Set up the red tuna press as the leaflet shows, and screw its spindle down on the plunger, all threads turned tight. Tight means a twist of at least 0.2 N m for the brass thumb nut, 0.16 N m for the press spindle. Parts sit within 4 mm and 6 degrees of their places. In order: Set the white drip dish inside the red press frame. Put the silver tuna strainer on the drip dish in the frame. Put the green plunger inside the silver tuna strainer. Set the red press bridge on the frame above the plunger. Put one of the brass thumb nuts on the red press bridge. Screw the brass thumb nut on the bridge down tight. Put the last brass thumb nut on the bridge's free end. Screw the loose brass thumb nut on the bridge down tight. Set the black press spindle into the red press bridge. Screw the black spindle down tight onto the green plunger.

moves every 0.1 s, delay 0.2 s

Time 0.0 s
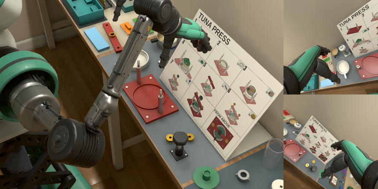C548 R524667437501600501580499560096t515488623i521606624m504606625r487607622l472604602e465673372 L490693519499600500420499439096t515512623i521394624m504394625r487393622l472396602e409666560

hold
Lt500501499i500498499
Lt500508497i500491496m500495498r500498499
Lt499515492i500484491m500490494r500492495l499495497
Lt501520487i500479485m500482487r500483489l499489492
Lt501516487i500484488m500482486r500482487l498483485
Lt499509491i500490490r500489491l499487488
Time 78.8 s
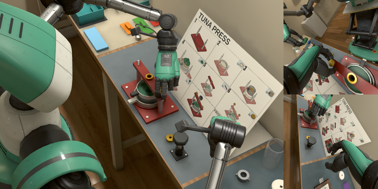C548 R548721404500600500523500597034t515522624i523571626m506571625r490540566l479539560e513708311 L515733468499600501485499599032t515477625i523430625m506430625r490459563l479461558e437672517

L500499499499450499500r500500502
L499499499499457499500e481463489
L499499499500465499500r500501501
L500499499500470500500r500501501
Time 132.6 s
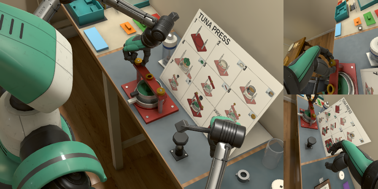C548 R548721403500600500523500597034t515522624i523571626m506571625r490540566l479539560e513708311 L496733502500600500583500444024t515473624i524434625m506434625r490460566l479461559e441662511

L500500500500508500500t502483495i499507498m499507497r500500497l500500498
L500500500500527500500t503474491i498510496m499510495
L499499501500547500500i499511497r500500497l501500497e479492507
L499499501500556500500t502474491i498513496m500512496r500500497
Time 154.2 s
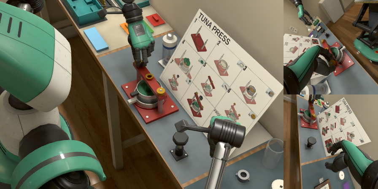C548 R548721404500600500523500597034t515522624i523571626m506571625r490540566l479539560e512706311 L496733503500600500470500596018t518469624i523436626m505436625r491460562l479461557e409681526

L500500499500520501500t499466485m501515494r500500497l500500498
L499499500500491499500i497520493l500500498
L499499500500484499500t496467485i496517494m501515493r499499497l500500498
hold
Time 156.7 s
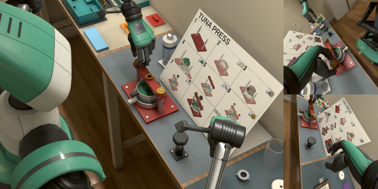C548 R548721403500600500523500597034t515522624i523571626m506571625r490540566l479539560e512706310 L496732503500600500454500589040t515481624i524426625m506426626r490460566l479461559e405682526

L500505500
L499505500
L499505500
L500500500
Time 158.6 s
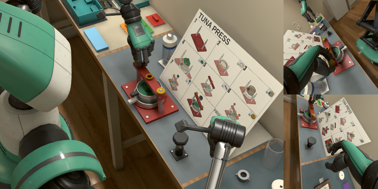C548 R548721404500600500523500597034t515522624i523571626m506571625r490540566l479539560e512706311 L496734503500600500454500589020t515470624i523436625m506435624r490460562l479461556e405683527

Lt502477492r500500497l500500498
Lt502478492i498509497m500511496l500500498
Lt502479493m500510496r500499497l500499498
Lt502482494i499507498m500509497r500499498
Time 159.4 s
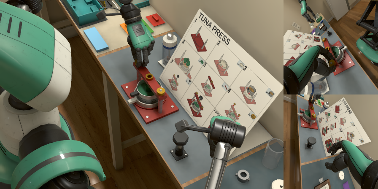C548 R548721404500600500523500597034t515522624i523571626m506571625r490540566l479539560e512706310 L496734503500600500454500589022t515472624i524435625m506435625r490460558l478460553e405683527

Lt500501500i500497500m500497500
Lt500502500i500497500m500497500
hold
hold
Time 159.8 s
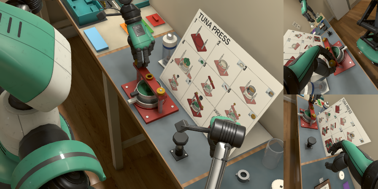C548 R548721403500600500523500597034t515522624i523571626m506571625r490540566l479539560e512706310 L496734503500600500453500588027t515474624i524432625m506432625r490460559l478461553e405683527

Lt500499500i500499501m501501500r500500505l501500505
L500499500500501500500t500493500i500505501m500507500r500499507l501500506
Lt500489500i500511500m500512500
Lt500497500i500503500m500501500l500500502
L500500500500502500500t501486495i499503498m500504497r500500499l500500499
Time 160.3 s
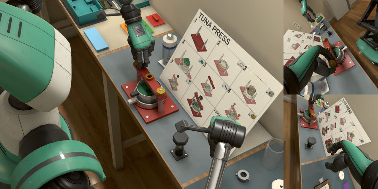C548 R548721403500600500523500597034t515522624i523571626m506571625r490540566l479539560e512706310 L496734503500600500454500589023t515473625i524434626m506435626r490460565l479461558e405683527

L500500500500506500500t503473489i498509496m499510494r500500497l500500497
L500500500500514500500t504467485i498514494m499514492
L500499499500522500500t503469487r500500497l501500497
L501499498500526500500t502468486i497517494m500516493r500500497
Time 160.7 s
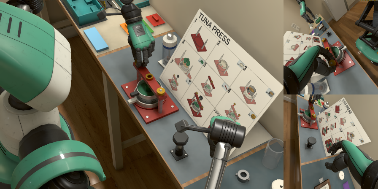C548 R548721404500600500523500597034t515522624i523571626m506571625r490540566l479539560e512706311 L496734503500600500460500592019t516470624i524436625m506436625r490460564l479461557e408683527

L500499498500525500500l501499498
L499499498501520500500t498468486m500514494r500500497l500500498e518494497
L499499499500493500500t496468486m500513495l500500498
Lm501512495r499499497l500500498
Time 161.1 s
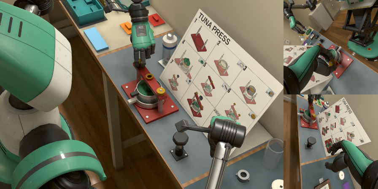C548 R548721404500600500523500597034t515522624i523571626m506571625r490540566l479539560e512706310 L496734503500600500494500600018t521470624i523436625m505438624r491460561l479460554e417682526

L499499500
hold
Lt497468486m500514493r500499499l500499499
L500500499500504500500
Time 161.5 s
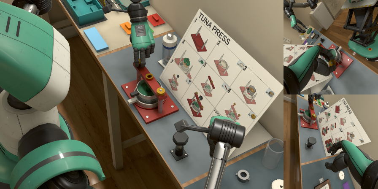C548 R548721404500600500523500597034t515522624i523571626m506571625r490540566l479539560e512706310 L496734503500600500484500599018t518470624i524436625m506437625r490459558l479460552e413682526

L500500499500511500500
L500500499500516500500t496468486r500499499l500499499
L500500499500519500500
L500500499500518500500
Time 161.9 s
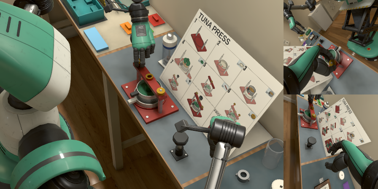C548 R548721404500600500523500597034t515522624i523571626m506571625r490540566l479539560e512706310 L496734503500600500493500600018t519470624i524436625m505438624r490458557l478459551e417682526

L500500500500496500500
Lt493467485m500513494
L499499500
hold
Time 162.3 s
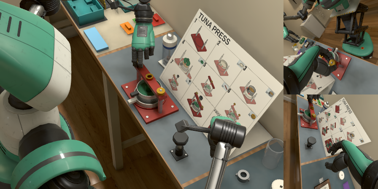C548 R548721404500600500523500597034t515522624i523571626m506571625r490540566l479539560e512706310 L496734503500600500500500600018t518470624i524436625m505437624r490457556l478458551e418683525

hold
L500500499500500500500t497477492i499512497m501510496
L500500499500499500500t498493498i500503499m500503499
Lt500501500i500499500m500499500
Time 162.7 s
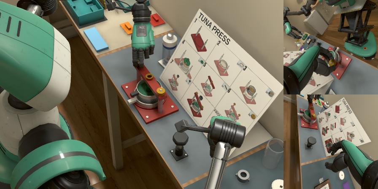C548 R548721404500600500523500597034t515522624i523571626m506571625r490540566l479539560e512706310 L496734503500600500499500600018t517470624i524436625m505437624r490457556l478458551e417683526

Li499498500
L500500500500498500500t499501500i499498500m500498500
L500499499500493500500t499501500i500498500m500497500
L500499499500481500500t498505500i500496500m500494500r500501502l500501501
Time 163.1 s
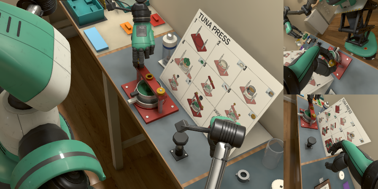C548 R548721403500600500523500597034t515522624i523571626m506571625r490540566l479539560e512706310 L496734503500600500498500600023t518472624i524434625m505436625r490457556l478458551e417683526

L500499499500471500500t498505500m501496500r500501504l500501503e474500503
Re500500500 L499499499500478500500t498503500i500498500l501502506
L500499499500491500500r500501506
Lt499499500m500499500l500500502
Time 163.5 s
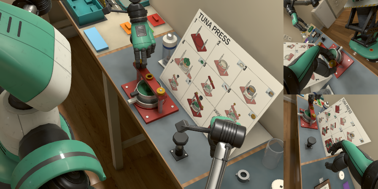C548 R548721403500600500523500597034t515522624i523571626m506571625r490540566l479539560e512707311 L496734503500600500469500595032t516477624i523430625m505431625r490459559l478459553e409683526

Lr500501505l500500502
Lt500497500i500502500m500502500l500501503
Lt500492500i500508500m501508500
L499499500500501500500t500488500i500511500m501511500
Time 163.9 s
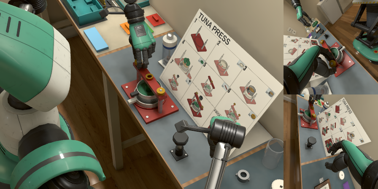C548 R548721403500600500523500597034t515522624i523571626m506571625r490540566l479539560e512706310 L496734502500600500465500594032t515477624i524430625m506430625r490460565l478461557e409682526

Lt500499500
L500500499500501500500t501491497i499502499m499500499r500500499
Lt503477491i498507496m499506495r500500497l501499498
Lt504464485i498512494m499511493l501499497
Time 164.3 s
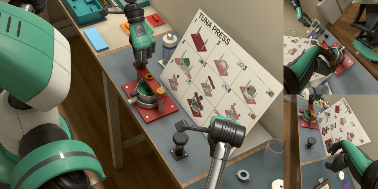C548 R548721403500600500523500597034t515522624i523571626m506571625r490540566l479539560e512706310 L496734502500600500466500594022t515475625i524437626m507437626r490460566l478461559e409682526

L500499500500502500500t504466486i498514495r500500497
L500499499500505500500t504467486i498516494m499514494r500500497l501500498
L501499498500511500500r500500497l500500498
L501499498500516500500r500500497l500500498
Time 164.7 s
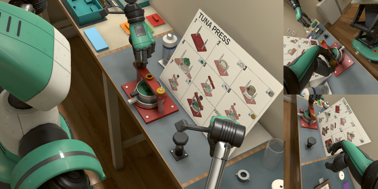C548 R548721404500600500523500597034t515522624i523571626m506571625r490540566l479539560e512706310 L496734503500600500469500595019t515470624i524436625m506437624r490460563l479460556e410682526

L501499499500518500500r500500497l500500498
L500499499500518500500
L500499498500519500500i497516494m501512495r500499498l500499498
L500499498500519500500
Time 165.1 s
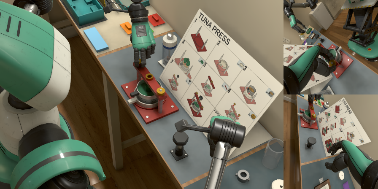C548 R548721404500600500523500597034t515522624i523571626m506571625r490540566l479539560e512706310 L496734503500600500491500600018t518470624i524437625m505439623r490460559l479460554e416682526

L500499499500519500500t497467486r499499498
L499499499500519500500t495467486m500509496r499499499l500499499
L499499499500520500500
L499499499500519500500t491468486i497518494r500498499l500499499e515495495
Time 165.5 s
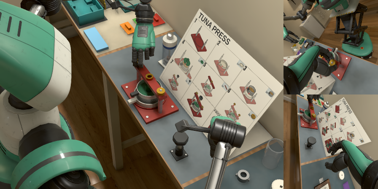C548 R548721404500600500523500597034t515522624i523571626m506571625r490540566l479539560e512706310 L497734503500600500517500598017t523470624i524436625m505440623r490459557l478459552e423682524

L499499500500497500500
Lt489469486i498519493
hold
Lt490469486m501510495
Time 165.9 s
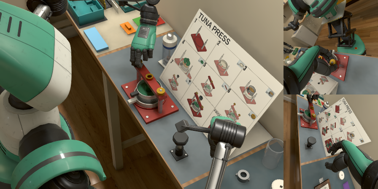C548 R548721404500600500523500597034t515522624i523571626m506571625r490540566l479539560e512706310 L497734503500600500525500597017t522469624i523435625m505440624r490457556l478458551e424682524

hold
Lt493474490i497515495m500508496
L499499499t495490498i499506499m500503499
Lt500501500i500499500m500499500
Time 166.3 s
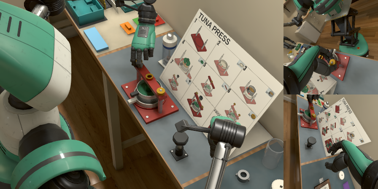C548 R548721404500600500523500597034t515522624i523571626m506571625r490540566l479539560e512706310 L497734503500600500524500597017t522470624i524435625m505440624r490457556l478458551e424682524

hold
Lt499501499i500498500m500498500
Lt499501500i500498500m500498500
L500499500t498505500i500495500m500494500r500500501l500500501
Lt495508500i500493500m501489501r500502504l500502504
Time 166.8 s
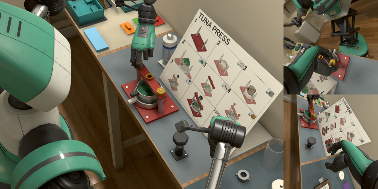C548 R548721403500600500523500597034t515522624i523571626m506571625r490540566l479539560e512706310 L497734503500600500525500597023t523473624i524433625m505437624r490457556l478458551e424682524

Lt494506500i500496500m501491501r500501503l500501503
R500500499 Lt495502500i500499500m501497501r500502506l501502505
R504499492 Lt497505500i500495500m501495500l500500503
R509499483 L500498500t499510500i500490500m500489500r500500504l500500503
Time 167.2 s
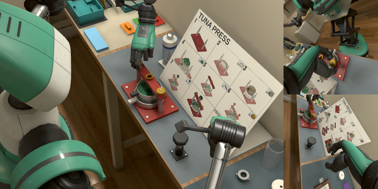C548 R548721403500600500523500597034t515522624i523571626m506571625r490540566l479539560e512706310 L497734503500600500525500597038t517480624i524427625m506427625r490459560l478460555e425682524

R514500471 L500490497t499511500i499489500m500488500r500500502
R518500462 L502481493r500500502l501500501
R518499464 L508479479500492500500i500497500l501500501
R514499473 L514483463500481500500r500500501
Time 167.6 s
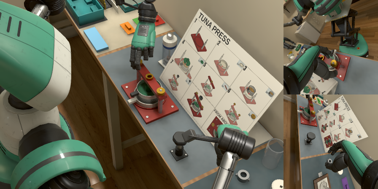C548 R554721392500600500523500597034t515522624i523571626m506571625r490540566l479539560e507702304 L497730501500600500525500597060t515490624i523416625m506415625r490460565l478460558e425681524

R508500485 L517490456500468500500r500500501l500501501
L517494455500457500500
L518496452499452499500e484490502
L520497448499451499500e492479497
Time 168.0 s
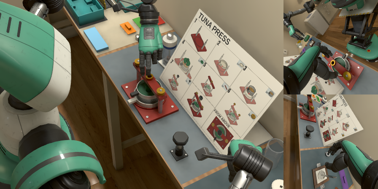C548 R558721385500600500523500597034t515522624i523571626m506571625r490540566l479539560e504699300 L504725485499600501482499598062t515492624i524415625m506415625r490460566l478461559e422679524

L520498449499455499500e503474493
L518501452499461499500e511471489
L517500456499465499500e518465483
L515500459499466499500e523459476
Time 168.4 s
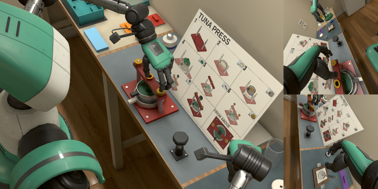C548 R558721385500600500523500597034t515522624i523571626m506571625r490540566l479539560e504699300 L512724464499600501426498567062t515492624i524415625m506415625r490460566l478461559e423668521

L514502461499466499500
L514502463500466499500e534467465
L515504463501462499500e542482464
L515505463500458499500
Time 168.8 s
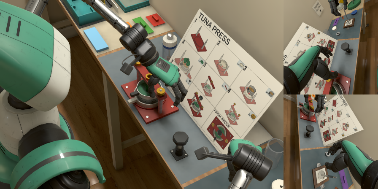C548 R558720385500600500523500597034t515522624i523571626m506571625r490540566l479539560e504699300 L518725447499600500403499523062t515492624i524415625m506415625r490460566l478461559e435653509

L516509463500460499500
L515513463500465499500
L511519469500475499500
L507522480500486499500
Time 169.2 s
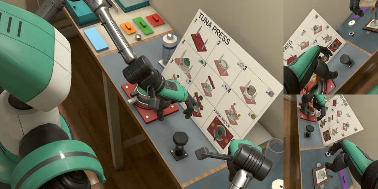C548 R558721385500600500523500597034t515522624i523571626m506571625r490540566l479539560e504699300 L525728431500600500405500467062t515492624i524415625m506415625r490460566l478461559e455649488

L504517492500494500500e513506484
L501508498e504501494
hold
hold
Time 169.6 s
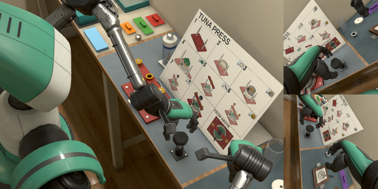C548 R558721385500600500523500597034t515522624i523571626m506571625r490540566l479539560e504699300 L527735425500600500411500455062t515492624i524415625m506415625r490460566l478461559e462651479

L500500500
L502505501500497499500
L504510501500495499500
L504514501499496500500
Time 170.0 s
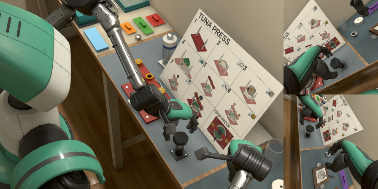C548 R558721385500600500523500597034t515522624i523571626m506571625r490540566l479539560e504699300 L527736426500600500411500454062t515492624i524415625m506415625r490460566l478461559e462651479

L502515500e508512499
L500511500e506510500
Le502504501
hold
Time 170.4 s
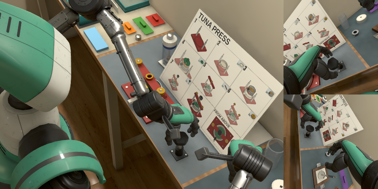C548 R558721385500600500523500597034t515522624i523571626m506571625r490540566l479539560e504699300 L529742426500600500413500451062t515492624i524415625m506415625r490460566l478461559e465655478

hold
L500499500500499500500t500496500i500503500m500503500
Lt500491500i500509500m500508500
Lt500487500i500512500m500512500
Lt500489500i500512500m500512500
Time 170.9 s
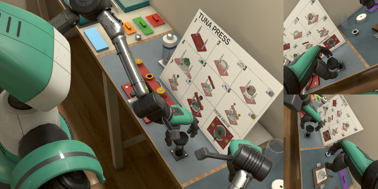C548 R558721385500600500523500597034t515522624i523571626m506571625r490540566l479539560e504699300 L529742426500600500413500450058t515489624i524417625m506416625r490460566l478461559e465655478

Lt500497500i500502500m500501500
Lt501484497i499506499m500505498r500500498l501500499
Lt503471492i498512497m500511496r500500497l501500497
L500497500t503467490i498516496m500515495r500500497
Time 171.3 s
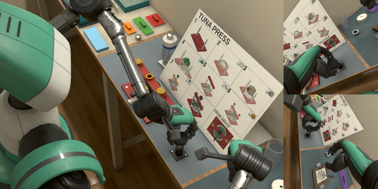C548 R558721385500600500523500597034t515522624i523571626m506571625r490540566l479539560e504699300 L529742426500600500413500450042t515482624i524426626m506425625r490460566l478461559e465655478

L500486500r500500497l501500497
L499473500t503466489i498520495m499519494r500500497
L498458503500497500500i498519495r500500497l501499498
L497446507500491500500m499518494r500500497l500500498e483478502
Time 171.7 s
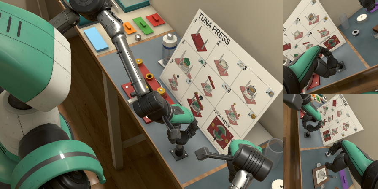C548 R558721385500600500523500597034t515522624i523571626m506571625r490540566l479539560e504699300 L529738426500600500413500450038t515479624i524426625m506425625r490460562l479461556e463653479

L493444517500476500500e484476495
L489450528500461500500i498517496m500517495r500499497l500500498e486479492
L485461538500454500500e489485495
L482473547500453501500t504467489m500516495l500499499e490490501
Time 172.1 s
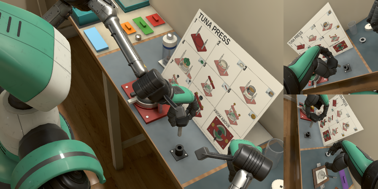C548 R558720385500600500523500597034t515522624i523571626m506571625r490540566l479539560e504699300 L527717431501600499428500430038t515480624i524427625m506426625r490460559l479461553e457644479

L479484555500454501500t504468490r499499499l500499499e489494509
L477493560500455501500i498516496m500515495l500499499e488498516
L476498561500455500500t503469490r500499499l500499499e488501519
L477501560501455501500r500498499e488499515
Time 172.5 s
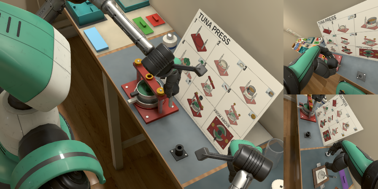C548 R558721385500600500523500597034t515522624i523571626m506571625r490540566l479539560e504699300 L519706451501600499488499401038t515480624i524427625m506426625r490459557l479459552e451641483

L479503554501458501500t503470491l500499500e489497510
L482503546500464501500e491499510
L486506536500477500500
L490508527501491500500
